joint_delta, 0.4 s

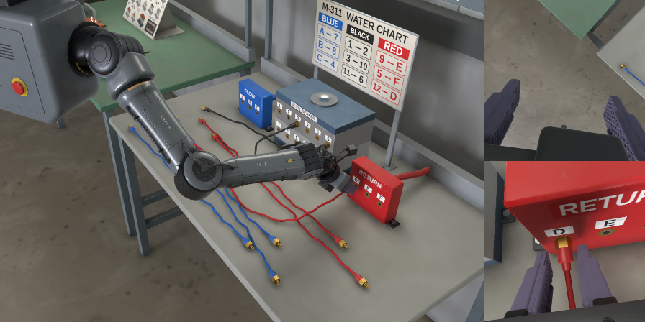R joints -27 45 39 78 -38 -21 -124, 365 -760 856, 60 -33 -73, -49 -87 -1, 29. L joints 143 -3 132 71 78 61 -144, 535 396 1315, 0 0 -100, 0 -100 0, 94. Torso joints 464. Base. Camera -764 -975 1771, 72 36 -59, 44 -90 -1

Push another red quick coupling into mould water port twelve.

R394477639672378499553500 L499500500499500500500500 B500500500
